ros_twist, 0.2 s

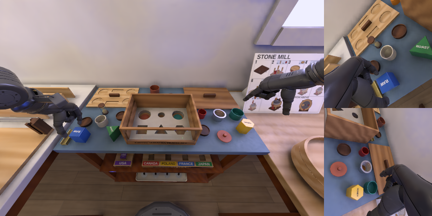R 481 -370 160, 2 -22 -98, 73 67 -14, 72, tips 15 -12 123, 15 105 124, 6 44 75, -10 40 66, -21 39 59. L 436 342 84, -27 10 -96, -96 4 27, 38, tips 15 -11 124, 15 -83 125, 6 -44 74, -10 -40 66, -21 -39 59. Base. Head 0 32. Camera 200 0 432, 70 0 -72, 0 -100 0

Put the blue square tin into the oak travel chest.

right_twist: {linear: {x: 0.000, y: 0.000, z: 0.000}, angular: {x: 0.00, y: 0.00, z: 0.00}}
right_gripper: {position: 0.072}
right_thumb: {thumb_x: 0.000, thumb_y: 0.000, thumb_z: 0.000}
right_index: {index_x: 0.000, index_y: 0.000, index_z: 0.000}
right_middle: {middle_x: 0.000, middle_y: 0.000, middle_z: 0.000}
right_ring: {ring_x: 0.000, ring_y: 0.000, ring_z: 0.000}
right_little: {little_x: 0.000, little_y: 0.000, little_z: 0.000}
left_twist: {linear: {x: 0.009, y: 0.000, z: -0.030}, angular: {x: 0.00, y: 0.00, z: 0.00}}
left_gripper: {position: 0.038}
left_thumb: {thumb_x: 0.000, thumb_y: 0.000, thumb_z: 0.000}
left_index: {index_x: 0.000, index_y: 0.000, index_z: 0.000}
left_middle: {middle_x: 0.000, middle_y: 0.000, middle_z: 0.000}
left_ring: {ring_x: 0.000, ring_y: 0.000, ring_z: 0.000}
left_little: {little_x: 0.000, little_y: 0.000, little_z: 0.000}
cmd_vel: {linear: {x: 0.000, y: 0.000}, angular: {z: 0.00}}
head: {pan: 0.00, tilt: 0.00}
